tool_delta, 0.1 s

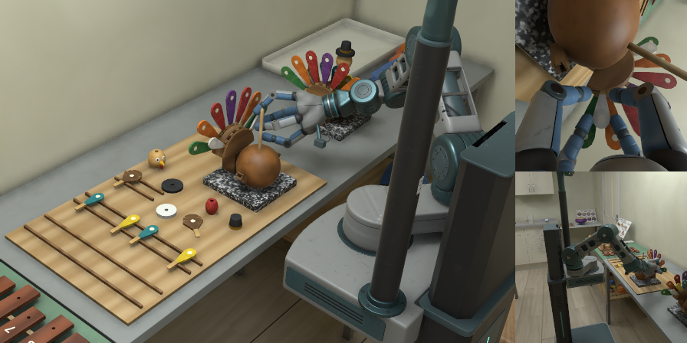R 71 971 1658, -92 38 8, -34 -89 30, 47, tips 0 -33 157, 29 0 158, 0 33 157, -31 0 157. Base. Camera 1114, 3 56 83, 100 -6 0

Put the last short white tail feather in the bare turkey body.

R496504496500500499506t500496500i509500500m500501500r497500501 B500500500
